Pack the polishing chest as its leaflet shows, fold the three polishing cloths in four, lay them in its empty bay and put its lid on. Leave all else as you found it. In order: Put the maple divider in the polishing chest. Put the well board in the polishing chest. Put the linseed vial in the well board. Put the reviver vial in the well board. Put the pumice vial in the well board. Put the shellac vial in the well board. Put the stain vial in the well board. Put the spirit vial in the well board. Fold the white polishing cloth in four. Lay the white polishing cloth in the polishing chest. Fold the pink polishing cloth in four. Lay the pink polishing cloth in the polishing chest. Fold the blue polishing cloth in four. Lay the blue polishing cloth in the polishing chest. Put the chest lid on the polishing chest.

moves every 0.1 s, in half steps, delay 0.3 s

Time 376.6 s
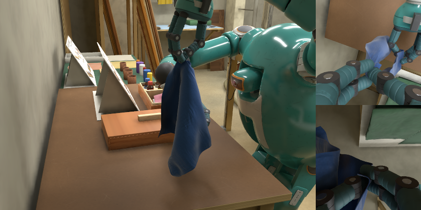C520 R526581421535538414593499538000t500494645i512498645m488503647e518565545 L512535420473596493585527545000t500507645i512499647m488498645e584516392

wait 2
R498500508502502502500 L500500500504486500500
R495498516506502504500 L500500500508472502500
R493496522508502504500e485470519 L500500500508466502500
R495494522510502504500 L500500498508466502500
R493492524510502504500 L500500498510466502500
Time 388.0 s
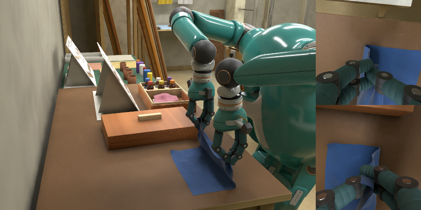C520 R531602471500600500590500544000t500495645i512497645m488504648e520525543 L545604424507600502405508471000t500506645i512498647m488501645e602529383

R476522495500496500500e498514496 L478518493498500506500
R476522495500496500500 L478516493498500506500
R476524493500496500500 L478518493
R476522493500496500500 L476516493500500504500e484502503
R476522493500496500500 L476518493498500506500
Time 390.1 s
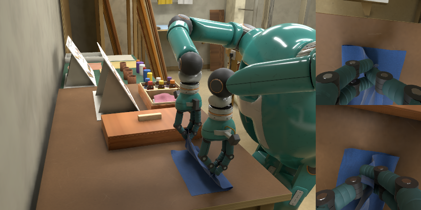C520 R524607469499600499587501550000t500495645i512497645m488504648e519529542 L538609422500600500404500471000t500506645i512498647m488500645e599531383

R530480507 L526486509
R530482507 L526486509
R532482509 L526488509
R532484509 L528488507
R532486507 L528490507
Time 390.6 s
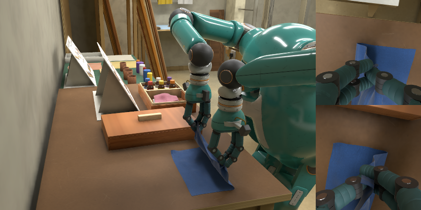C520 R532601471499600499587501550000t500495645i512497645m488504648e520524543 L545604424500600499404500471000t500506645i512498647m488500645e605528383

R534494509e506482498 L528496509
R534500509 L526502509
R522510507 L516508505
R510516502 L504512500
R498520500 L494514498
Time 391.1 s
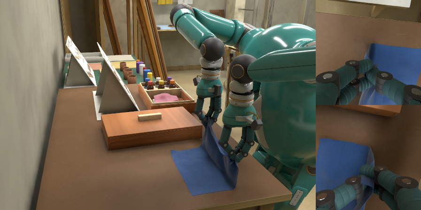C520 R541599474499600500587501550000t500495645i512497645m488504648e521520544 L552602426500600499404500471000t500506645i512498647m488500645e610527383

R492516498 L490512498
R494508498 L494508498
hold
R500500500
hold
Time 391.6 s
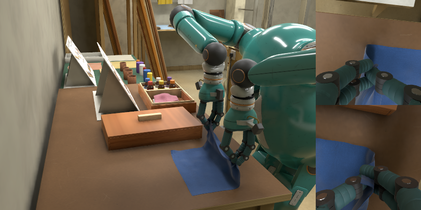C520 R541602474499600500587501550000t500495645i512497645m488504648e521523543 L552605426500600499404500471000t500506645i512498647m488500645e609528382

hold
R494502498 L494500500
R488504496 L488500498502498500500
R480506493 L482502495
R474506493500498498500 L478504493
R472510493 L476506493
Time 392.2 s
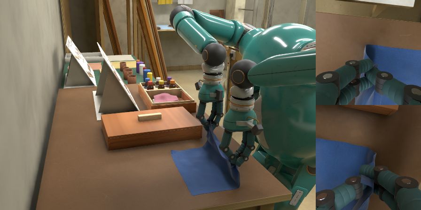C520 R540603473499600500587501550000t500495645i512497645m488504648e520523543 L551605426500600499404500471000t500506645i512498647m488500645e608528382

R472512493 L476510493
R476516493 L478512493
R478520495 L480514493
R478520495 L480514493
R478520493 L480514493
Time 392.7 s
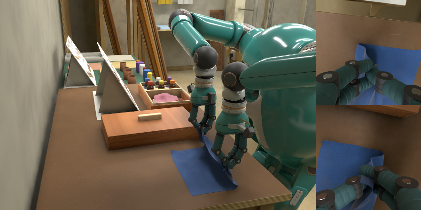C520 R534605471500600500586500551000t500495645i512497645m488504648e519527543 L545607424500600500405500470000t500506645i512498647m488500645e604530382

R476520493e502508490 L480514493
R476520495e500512492 L480516493
R478520495500500500500e500516494 L480516493
R480520495 L480514493
R482514493 L482510495
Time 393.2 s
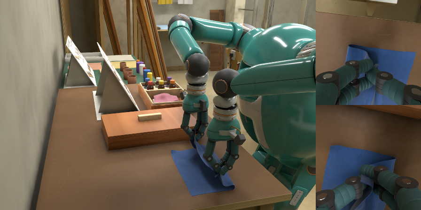C520 R527611470500600500586500551000t500495645i512497645m488504648e519531541 L540611423500600500405500470000t500506645i512498647m488500645e599532383

R488512498 L488510498
R494506500
R498502500
hold
hold
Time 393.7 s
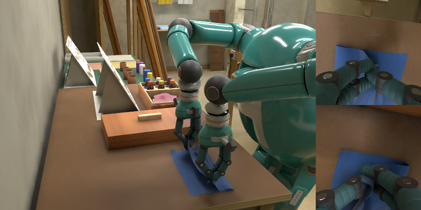C520 R523615469501600500586500551000t500495645i512497645m488504648e519535541 L535614421500600501405501470000t500506645i512498647m488500645e596534383

R498502500 L498502498
R494502500 L494504498
R490504500 L492508496
R488506502 L490510496498502502500
R488508502502500502500 L490510496
R488510502 L492510498
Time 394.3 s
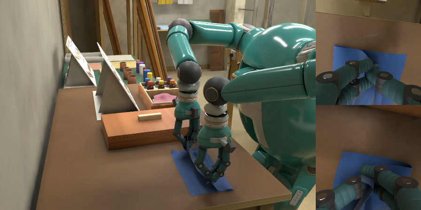C520 R522615468500600500586500550000t500495645i512497645m488504648e519535541 L534615421500600501405500470000t500506645i512498647m488500645e595535383

R490512500 L494512498e492500502
R492512502 L496514498e490500504
R494510502 L496512498
R494506500 L498508496
L500506498
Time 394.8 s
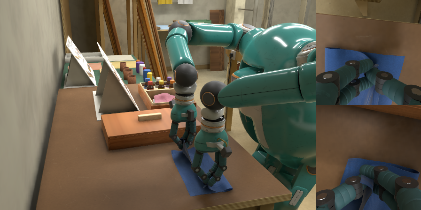C520 R519618469500600500586500550000t500495645i512497645m488504648e519537540 L532618420500600500404500471000t500506645i512498647m488500645e593535383

hold
hold
R500500502
Rt500524485m500478487 Lt500477486
R498500500t500514491i500493495m500487492 L498500498500500498500t500486491i500511492m500505495
